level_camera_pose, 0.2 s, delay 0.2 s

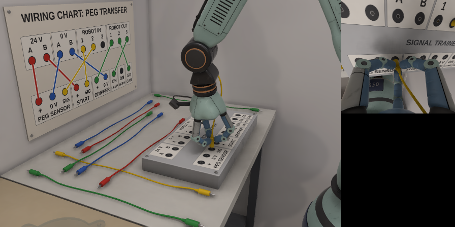R 110 374 765, 17 97 14, 76 -22 61, 11, tips 0 -14 132, 12 5 132, -12 6 132. Base. Camera 436, 0 36 93, 100 1 0
R527593441517597514576478561011t500500500i500500500m500500500 B500500500

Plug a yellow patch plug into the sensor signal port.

R527595441517597514576478561000t500508496i489495491m511494491
